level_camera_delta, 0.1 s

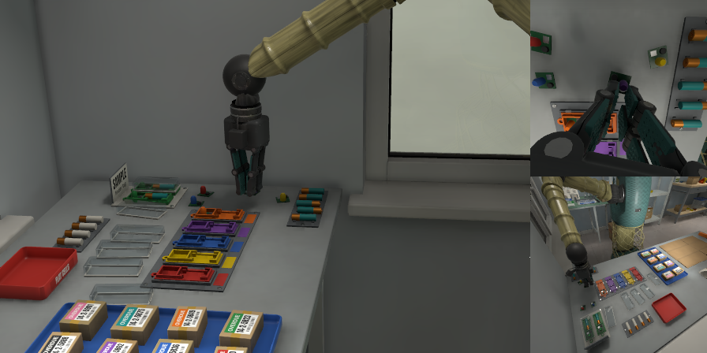R -56 599 1557, 0 100 0, 89 0 -45, 12. Base. Camera 655, -1 35 94, 100 4 0

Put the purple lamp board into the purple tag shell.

R494480494500519500488 B500500500
